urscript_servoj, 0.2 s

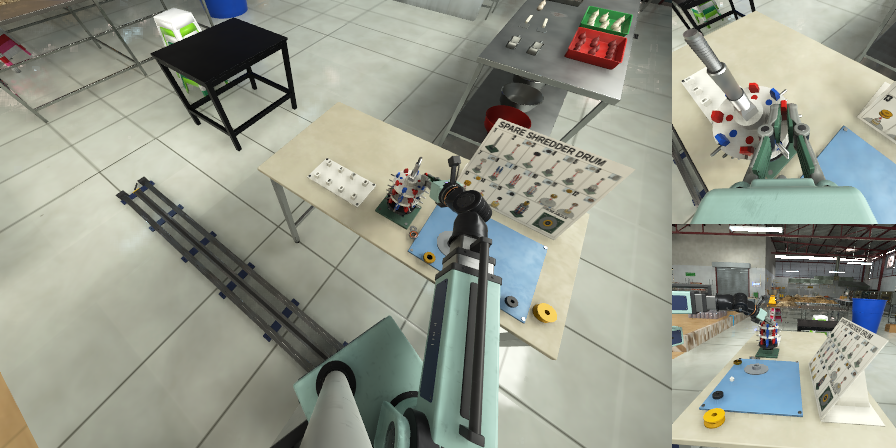R joints -38 91 22 22 41 -42 132, 520 493 194, 32 80 -50, 93 -38 -1, 7. Torso joints 668. Base. Camera -10 226 783, 26 42 -87, 85 -53 0
servoj([-0.6636, 1.5847, 0.022, 0.022, 0.7075, -0.7349, 2.3038])
rq_move(236)
set_torso([0.668])
set_base([0.000, 0.000, 0.0000])

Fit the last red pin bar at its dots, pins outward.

rq_move(209)
set_base([0.000, 0.000, 0.0001])
